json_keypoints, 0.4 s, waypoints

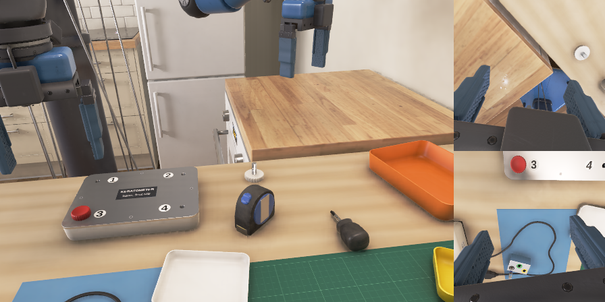R 564 -235 184, 0 0 -100, 43 90 0, 94. L 588 245 206, 0 0 -100, 0 -100 0, 94. Base. Camera 983 -314 371, -67 58 -47, 67 74 -4
{"right": {"points": [564.1, -234.7, 303.7, 539.6, -286.3, 183.8, 588.8, -183.4, 183.7]}, "left": {"points": [588.4, 245.3, 325.9, 588.4, 188.4, 205.9, 588.4, 302.4, 205.9]}, "base": [0.0, 0.0, 0.000]}

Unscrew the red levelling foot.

{"right": {"points": [514.5, -207.5, 277.5, 467.5, -240.0, 157.6, 561.8, -175.9, 157.5]}, "left": {"points": [589.0, 245.6, 325.5, 588.9, 188.6, 205.5, 588.9, 302.6, 205.5]}}
